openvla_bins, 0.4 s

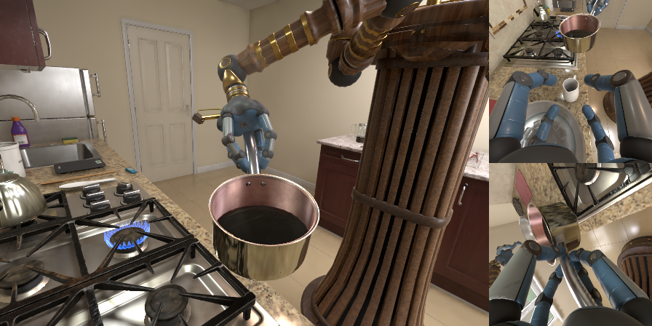R 18 6 552, 18 92 -36, 64 17 75, 16, tips 0 -26 176, 9 0 178, 0 10 178, -24 3 177. L 260 160 135, -61 26 75, 30 -80 52, 79, tips 0 50 179, 49 0 179, 0 -49 179, -50 0 179. Camera 1353, 3 -95 -30

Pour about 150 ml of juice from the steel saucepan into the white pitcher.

184 130 89 149 135 132 2 129 128 128 128 128 128 128 128 127 128 128 129 128 128 128 128 128 128 103 128 128 128 128 128 128 128 128 128 128 128 128
